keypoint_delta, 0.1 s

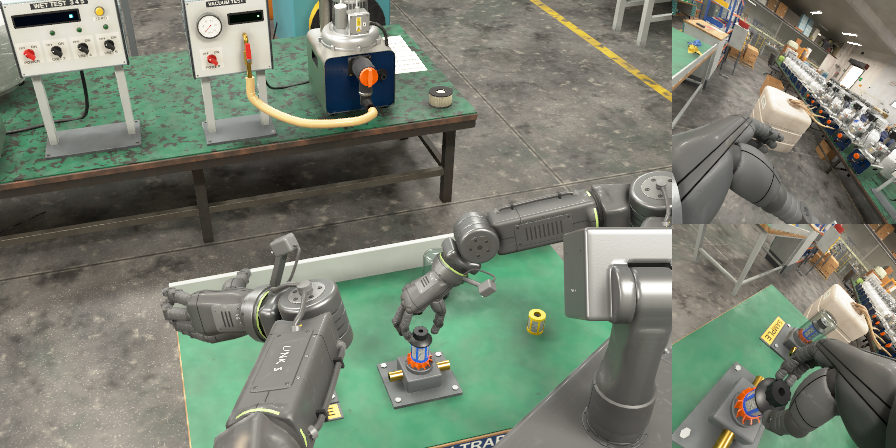R 120 936 1000, 2 100 1, -97 2 -22, 34, tips 12 16 104, 20 62 105, 5 63 105, -8 34 55, -18 33 50. L -181 612 747, -27 34 90, 95 -8 32, 81, tips 13 10 103, 18 -89 104, 3 -89 105, -11 -90 102, -24 -88 86. Base. Camera 1058, -2 57 82, 100 3 0

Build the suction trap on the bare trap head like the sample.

R501499501475502523514499474t500500500i500501500m500500500r500500500l501500499 L500500500501500501501500501 B500500500
